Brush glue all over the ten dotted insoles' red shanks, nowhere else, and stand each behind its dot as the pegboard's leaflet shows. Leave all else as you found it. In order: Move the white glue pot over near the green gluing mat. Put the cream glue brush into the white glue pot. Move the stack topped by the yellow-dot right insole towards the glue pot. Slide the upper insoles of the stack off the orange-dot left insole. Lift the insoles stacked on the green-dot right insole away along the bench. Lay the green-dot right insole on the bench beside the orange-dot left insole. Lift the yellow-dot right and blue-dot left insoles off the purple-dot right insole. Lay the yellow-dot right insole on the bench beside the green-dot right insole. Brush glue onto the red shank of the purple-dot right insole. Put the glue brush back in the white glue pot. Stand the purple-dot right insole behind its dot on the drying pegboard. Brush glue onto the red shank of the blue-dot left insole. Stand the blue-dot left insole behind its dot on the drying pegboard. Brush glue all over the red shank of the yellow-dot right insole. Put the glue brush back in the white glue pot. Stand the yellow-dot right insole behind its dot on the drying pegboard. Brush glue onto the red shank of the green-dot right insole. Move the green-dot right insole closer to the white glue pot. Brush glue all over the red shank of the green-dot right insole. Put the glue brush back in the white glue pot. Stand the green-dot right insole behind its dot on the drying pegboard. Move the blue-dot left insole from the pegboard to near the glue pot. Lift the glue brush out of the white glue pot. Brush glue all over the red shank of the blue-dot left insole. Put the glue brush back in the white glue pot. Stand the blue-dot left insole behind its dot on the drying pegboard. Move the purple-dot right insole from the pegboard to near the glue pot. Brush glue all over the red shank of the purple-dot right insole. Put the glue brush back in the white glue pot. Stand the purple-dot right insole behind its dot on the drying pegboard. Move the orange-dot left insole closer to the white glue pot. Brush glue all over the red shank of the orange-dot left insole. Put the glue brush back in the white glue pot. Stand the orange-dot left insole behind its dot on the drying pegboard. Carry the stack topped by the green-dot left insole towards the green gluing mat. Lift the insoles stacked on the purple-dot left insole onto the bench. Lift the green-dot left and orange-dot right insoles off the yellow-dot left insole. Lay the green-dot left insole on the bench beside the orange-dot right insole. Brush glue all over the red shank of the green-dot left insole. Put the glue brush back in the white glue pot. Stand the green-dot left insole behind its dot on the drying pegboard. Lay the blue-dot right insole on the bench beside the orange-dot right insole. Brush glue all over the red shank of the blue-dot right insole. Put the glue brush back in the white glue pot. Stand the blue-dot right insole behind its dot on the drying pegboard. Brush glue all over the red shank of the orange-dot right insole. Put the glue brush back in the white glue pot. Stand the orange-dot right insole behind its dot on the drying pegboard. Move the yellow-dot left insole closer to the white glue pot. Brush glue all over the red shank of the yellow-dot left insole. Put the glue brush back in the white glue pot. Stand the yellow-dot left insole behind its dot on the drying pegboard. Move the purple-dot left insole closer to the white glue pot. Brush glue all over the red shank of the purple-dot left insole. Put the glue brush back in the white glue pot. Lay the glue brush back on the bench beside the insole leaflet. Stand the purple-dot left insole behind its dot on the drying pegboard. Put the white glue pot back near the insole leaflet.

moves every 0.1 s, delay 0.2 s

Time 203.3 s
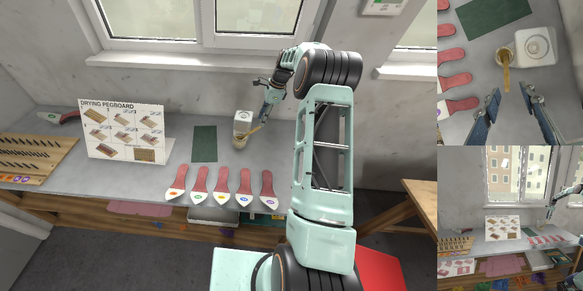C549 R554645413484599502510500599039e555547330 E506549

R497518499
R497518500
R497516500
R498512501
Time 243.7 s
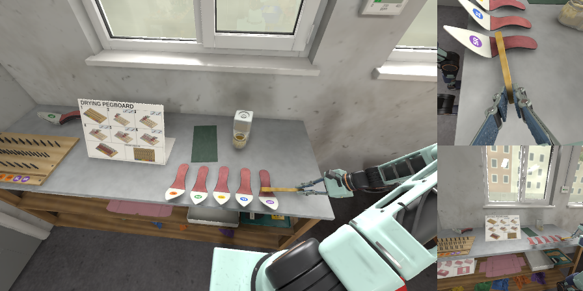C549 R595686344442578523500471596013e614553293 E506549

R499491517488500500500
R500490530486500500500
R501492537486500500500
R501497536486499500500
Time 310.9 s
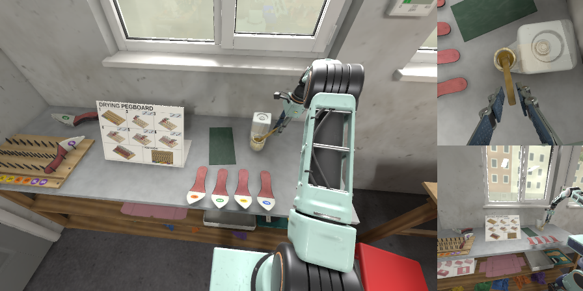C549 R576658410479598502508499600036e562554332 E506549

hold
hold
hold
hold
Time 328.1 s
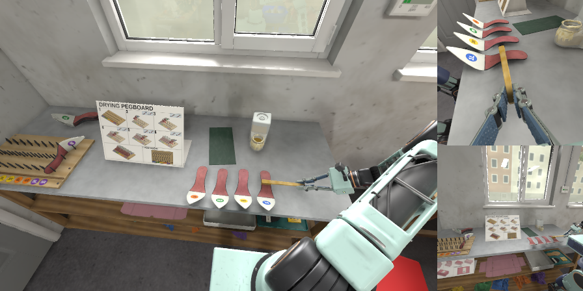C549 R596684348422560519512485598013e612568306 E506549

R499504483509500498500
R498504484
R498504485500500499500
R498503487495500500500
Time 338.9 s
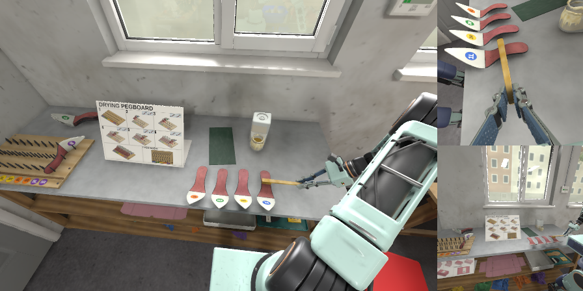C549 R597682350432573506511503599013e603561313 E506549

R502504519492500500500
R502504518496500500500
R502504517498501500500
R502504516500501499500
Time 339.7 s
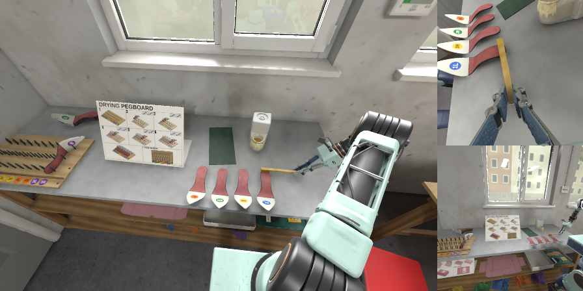C549 R598685368432573492511521597013e598579324 E506549

R497489466515500498500
R495492457514500498500
R495498459514500498500
R496503467514499498500
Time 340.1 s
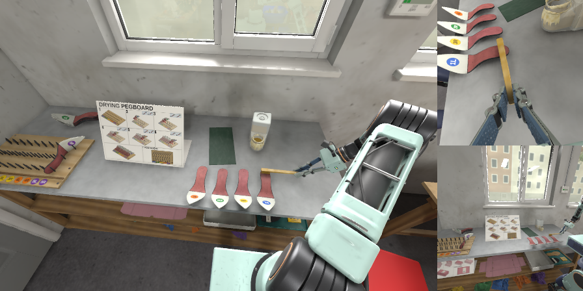C549 R598683362434575505512504599013e600566318 E506549

R497505475513499499500
R498505480511500499500
R499504482509500498500
R498504483508500498500
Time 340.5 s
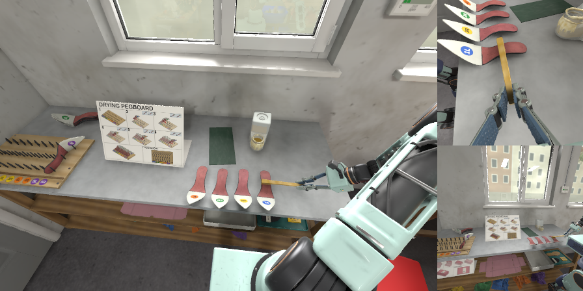C549 R596683347436574521512482598013e607555305 E506549

R498505484505500499500
R498505485501500499500
R498503488495500500500
R498501491490500501500
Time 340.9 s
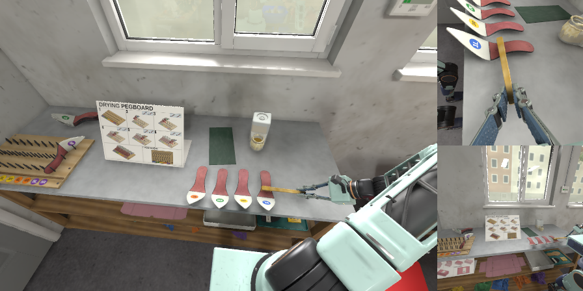C549 R595685339437572530512470595013e612554297 E506549

R500496503489500501500
R502490516488500501500
R504490529487499502500
R505493537486499502500
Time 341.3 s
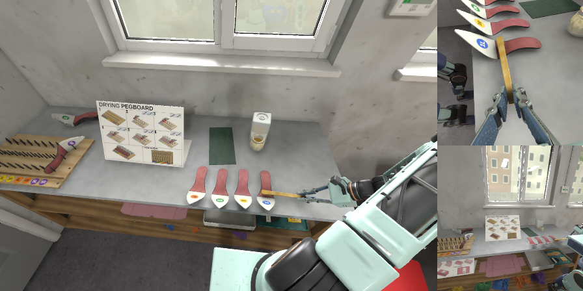C549 R595686335437574524512479597013e609553300 E506549

R504497536486500502500
R503501532486501501500
R503504526487501501500
R502504523488500501500
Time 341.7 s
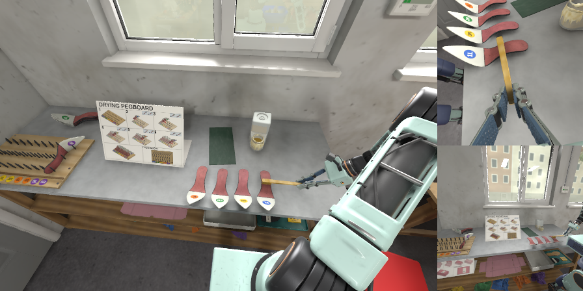C549 R597682350435576505511503599013e601558313 E506549

R502504519492500500500
R502504517496500500500
R502504516498501500500
R502504516500501499500
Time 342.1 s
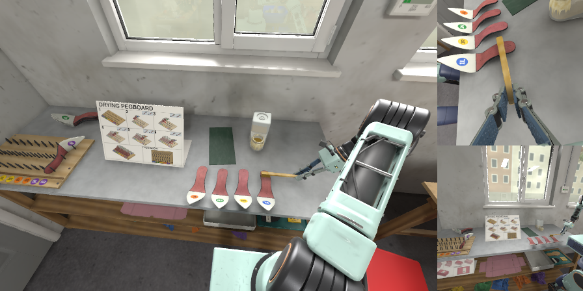C549 R597683361434575491511521597013e597570322 E506549

R502504516502500499500
R502502512504500499500
R500496499509500499500
R498490483513500498500
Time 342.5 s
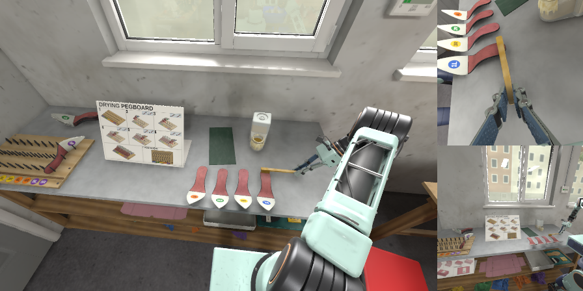C549 R598685368435575491511521597013e596577325 E506549

R496489466514500498500
R495492457514500498500
R495498460514500498500
R496503467514499498500
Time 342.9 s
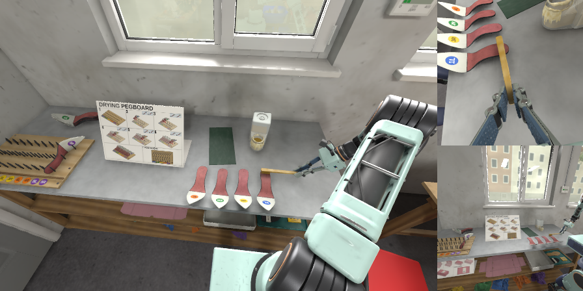C549 R598683364437577502512507599013e598563318 E506549

R497505475513499499500
R498505480511500499500
R498505482510500498500
R498504484508500498500
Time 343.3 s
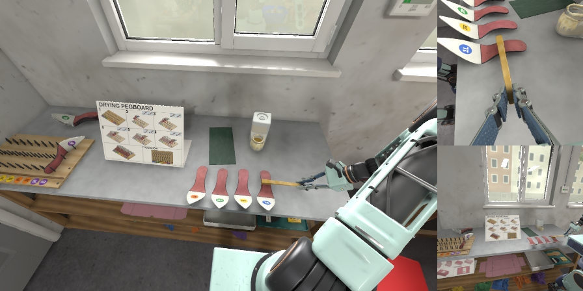C549 R596683347439577521512482598013e605552305 E506549

R498504484504500499500
R498505485
R498503488495500500500
R498501491491500500500
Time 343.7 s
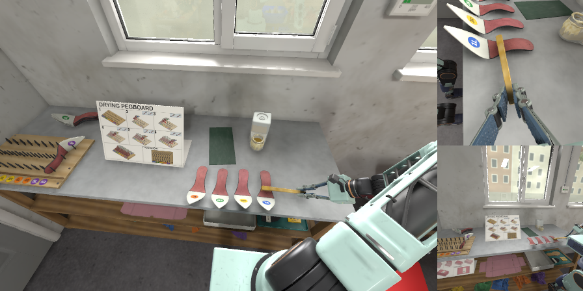C549 R595685339441575530511471595013e610551296 E506549

hold
R500500499498500501500
hold
R500500500500500500500
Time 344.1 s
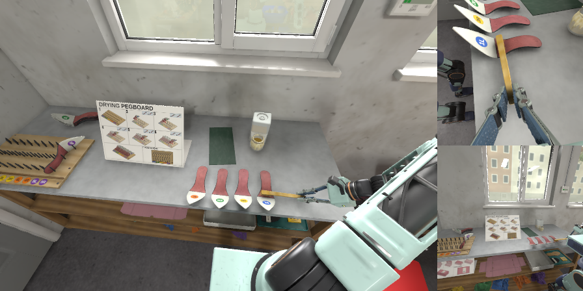C549 R595686335441577524511478597013e608550298 E506549

hold
hold
hold
hold
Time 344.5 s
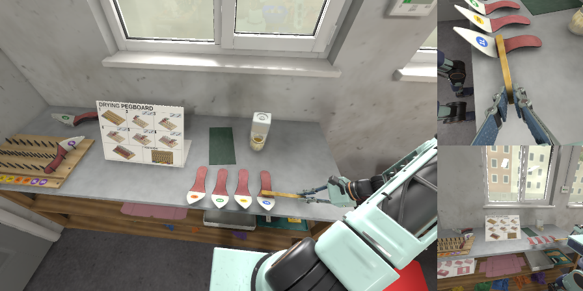C549 R595686335441577524512479597013e608550298 E506549

hold
hold
hold
R504499497501500500500
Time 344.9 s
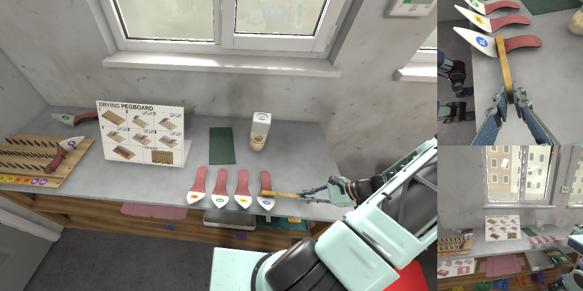C549 R595686335441577524512479597013e608550298 E506549

R505497494502500500500
R489498498
R471500504
R477502504
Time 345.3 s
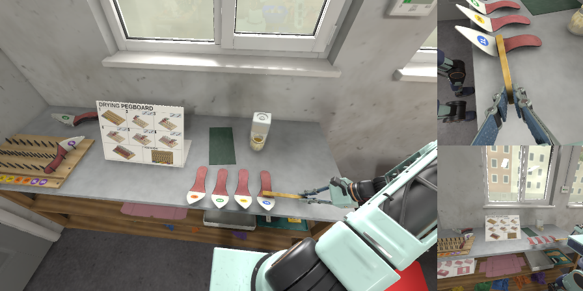C549 R596685334441577525512478597013e609550297 E506549

R497502500500500499500
R512501497
R519501497
R520500497
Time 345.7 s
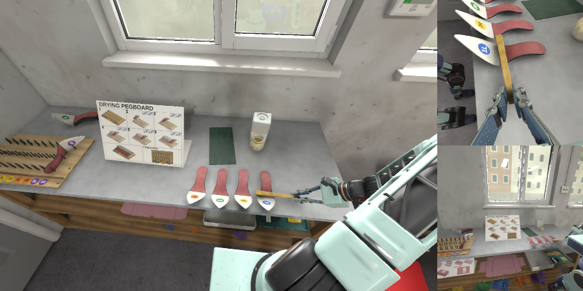C549 R588685335442577525511477597013e608548298 E506549

R520500497
R522500497500501499500
R521500497
R504498499
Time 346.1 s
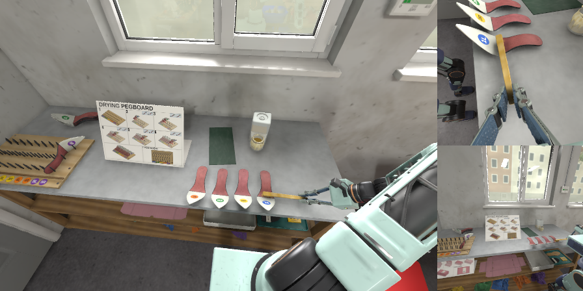C549 R597686333442577526511477597013e610550297 E506549

R482497503
R465498506
R461500506
R477502503
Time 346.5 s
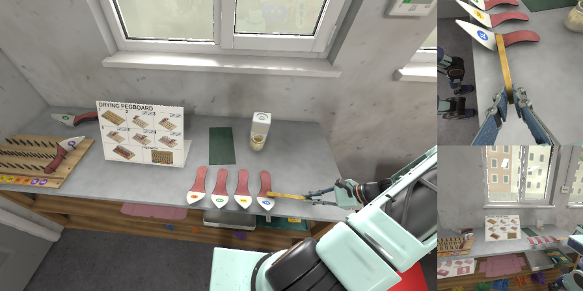C549 R598685333442577526512476596013e609550296 E506549

R497502500500500500500
R512501498
R519501497
R520500497500500499500
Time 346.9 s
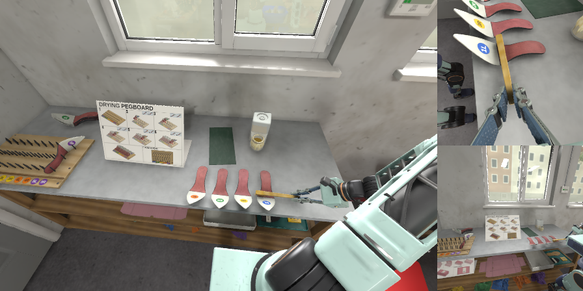C549 R588685335443578526512477596013e607547297 E506549

R520500497
R523500496
R522500497
R504498500
